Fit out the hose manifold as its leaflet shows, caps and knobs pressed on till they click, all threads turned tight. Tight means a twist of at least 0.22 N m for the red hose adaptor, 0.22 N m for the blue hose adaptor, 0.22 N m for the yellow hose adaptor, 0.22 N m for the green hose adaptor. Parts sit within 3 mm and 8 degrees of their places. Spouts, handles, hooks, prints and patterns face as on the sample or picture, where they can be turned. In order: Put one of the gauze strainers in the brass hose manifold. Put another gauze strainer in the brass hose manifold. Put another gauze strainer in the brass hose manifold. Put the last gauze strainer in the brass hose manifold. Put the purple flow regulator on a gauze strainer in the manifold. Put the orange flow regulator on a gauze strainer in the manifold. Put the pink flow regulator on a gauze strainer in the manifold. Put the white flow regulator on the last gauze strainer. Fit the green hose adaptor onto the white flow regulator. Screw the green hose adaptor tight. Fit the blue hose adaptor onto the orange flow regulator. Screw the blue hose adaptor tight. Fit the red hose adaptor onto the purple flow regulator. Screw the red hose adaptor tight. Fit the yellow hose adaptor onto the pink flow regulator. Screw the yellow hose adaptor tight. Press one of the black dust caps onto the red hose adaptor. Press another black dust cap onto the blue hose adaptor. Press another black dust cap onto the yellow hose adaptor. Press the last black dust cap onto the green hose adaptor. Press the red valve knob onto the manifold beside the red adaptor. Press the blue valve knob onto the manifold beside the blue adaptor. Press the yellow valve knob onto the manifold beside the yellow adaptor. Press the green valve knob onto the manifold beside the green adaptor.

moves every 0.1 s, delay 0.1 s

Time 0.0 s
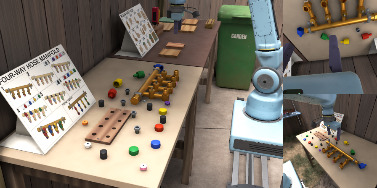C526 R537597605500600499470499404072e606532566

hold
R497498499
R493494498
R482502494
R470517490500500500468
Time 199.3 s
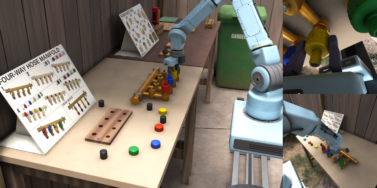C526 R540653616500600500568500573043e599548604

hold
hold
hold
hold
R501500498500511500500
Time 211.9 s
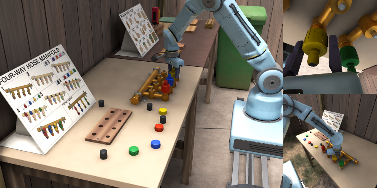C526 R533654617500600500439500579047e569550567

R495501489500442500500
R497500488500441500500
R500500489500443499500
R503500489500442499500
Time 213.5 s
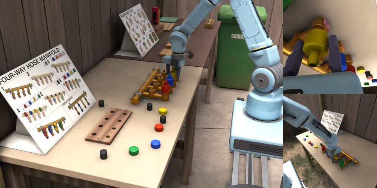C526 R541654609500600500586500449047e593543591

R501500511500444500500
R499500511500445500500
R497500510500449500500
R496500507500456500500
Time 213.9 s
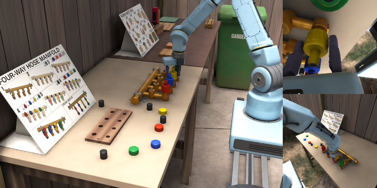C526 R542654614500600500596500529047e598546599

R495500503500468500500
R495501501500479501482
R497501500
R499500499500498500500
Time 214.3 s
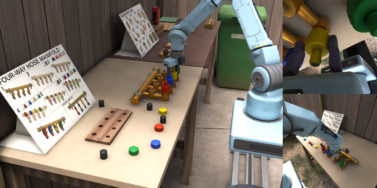C526 R540654616500600500571500571047e599549605

hold
hold
hold
hold
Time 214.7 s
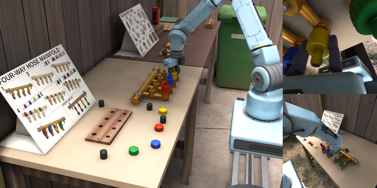C526 R539654616500600500567500574037e599549605

R502500499500511500490
R503500497500523500500
R503500495500536500500
R503500493500546500500
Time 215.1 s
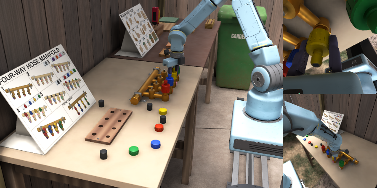C526 R540654615500600500579500562037e599548603

R502500492499552500500
R501500491499553500500
R499500491499556500500
R497500491499556500500
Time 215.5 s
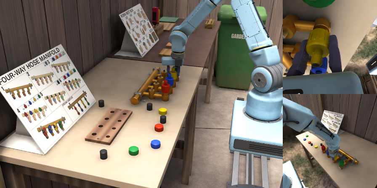C526 R541654612500600500600500492037e595545595

R495500492499556500500
R494500494499556500500
R493500495499556500500
R492500497499558500500
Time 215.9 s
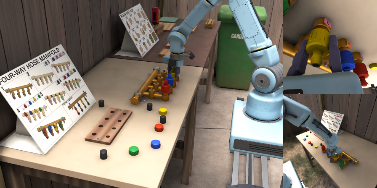C526 R539654609500600500560500420037e590543587

R491500499499558500500
R491500501499558500500
R492500503499558501500
R492500505500558501500
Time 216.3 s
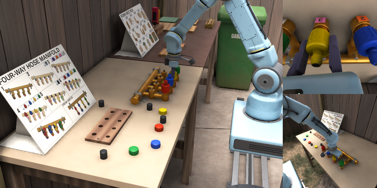C526 R535654608500600500476500403037e583544580

R494500507500559501500
R495500508500558501500
R497500509500559501500
R499500510500558501500
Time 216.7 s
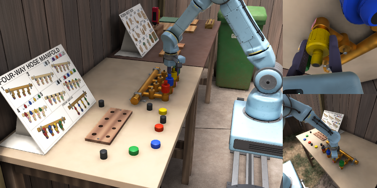C526 R532654610501600500410501456037e577546575

R501500510501557501500
R503500510501558501500
R506500510501559501500
R507500509501558501500
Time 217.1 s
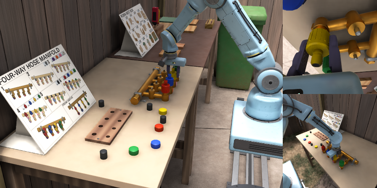C526 R532655614501600499409501542037e571549570

R509500507502557501500
R510499505502558501500e492504486
R510499503502555501500
R510499502502550500500
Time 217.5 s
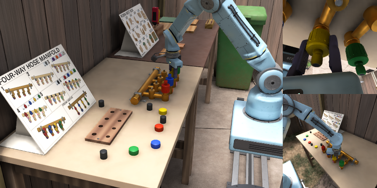C526 R535655616500600499475501597037e566551564

R509499501502545500500
R508499500502539500500
R507499499502535500500
R507499499502531500500
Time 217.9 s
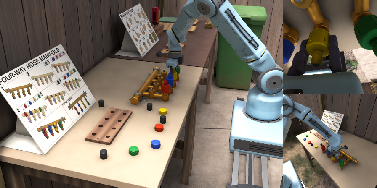C526 R538655616500600499536501593037e562554558

R506499499501526500500
R504499499501523500500
R503499500501515499500
R502499501501507499500
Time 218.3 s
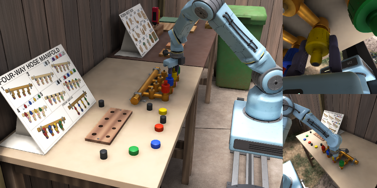C526 R539655615499600499573501569037e559556552

hold
hold
R502499502501501500517
hold
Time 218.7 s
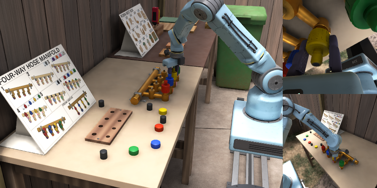C526 R539655615500600499576501564037e559557552

R502500501
R500501499500500499500
R501499500
R502493501
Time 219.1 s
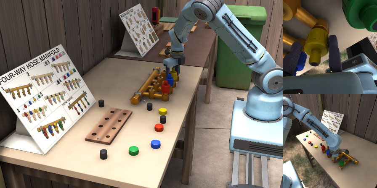C526 R540654615500600500577500564054e559557552

R502484501500497500500
R498474497500489500500
R491469490500480500500
R482476476500470500500
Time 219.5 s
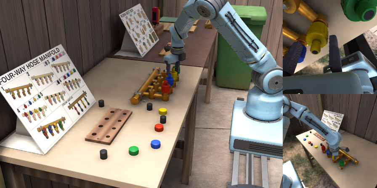C526 R540648615500600500572500569054e563553551

R474487464500464499500
R471494458500463499500
R471497457499465500487
R471499456499466500500
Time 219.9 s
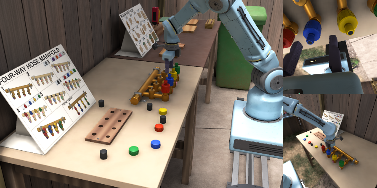C526 R531640601500600500530500595054e571547545

R471500455500467500500
R471500455500468500500
R472501455500468500500
R471504454500466500500
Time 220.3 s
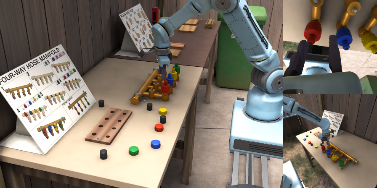C526 R518640582500600500480500598041e573546539

R473508456500465499500
R475514459500463499500
R479520463500462500500
R484527471499463500500
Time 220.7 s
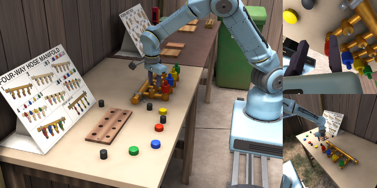C526 R507643562501600500432500573041e569549535

R489530479499468500500
R494526489500478500500
R498517495500487500500
R499508499500494500500
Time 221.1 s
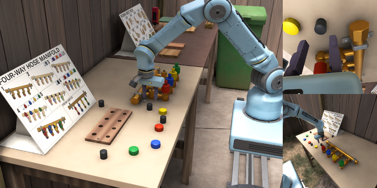C526 R502655553500600500406500535041e563554535

hold
hold
hold
R502505499
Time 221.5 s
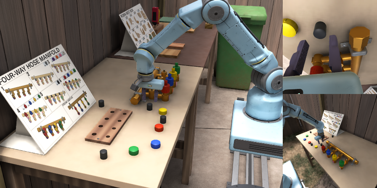C526 R501657553500600500404500530041e562555535

R503511499
R503515499
R503517499
R502515499
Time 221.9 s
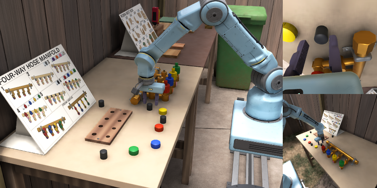C526 R502661552500600500405500530041e561557535

R501511500500500500472
R502506500
hold
hold
